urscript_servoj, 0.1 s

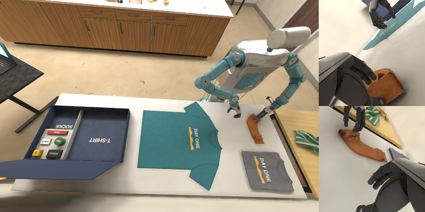R joints 70 63 -96 133 38 -46 38, 356 -159 98, 0 0 -100, 68 73 0, 49, tips 15 15 124, 21 79 125, 4 78 125. L joints 24 59 -58 116 64 -19 -20, 379 139 48, 19 -31 -93, -48 80 -36, 40, tips 15 -19 124, 21 -74 125, 4 -74 125. Torso joints 343. Base. Camera 755 -926 1049, -48 11 -87, 11 99 6
servoj([1.2157, 1.1033, -1.6839, 2.3247, 0.6668, -0.7978, 0.6674]) # right
rq_move(126) # right
set_thumb([0.015, 0.015, 0.124]) # right
set_index([0.021, 0.079, 0.125]) # right
set_middle([0.004, 0.078, 0.125]) # right
servoj([0.4269, 1.0316, -1.0076, 2.0268, 1.1127, -0.3235, -0.3405]) # left
rq_move(149) # left
set_thumb([0.015, -0.019, 0.124]) # left
set_index([0.021, -0.074, 0.125]) # left
set_middle([0.004, -0.074, 0.125]) # left
set_torso([0.343])
set_base([0.000, 0.000, 0.0000])

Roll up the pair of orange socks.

set_middle([0.004, 0.079, 0.126]) # right
servoj([0.4616, 1.0266, -1.0779, 1.9712, 1.2293, -0.2534, -0.4605]) # left
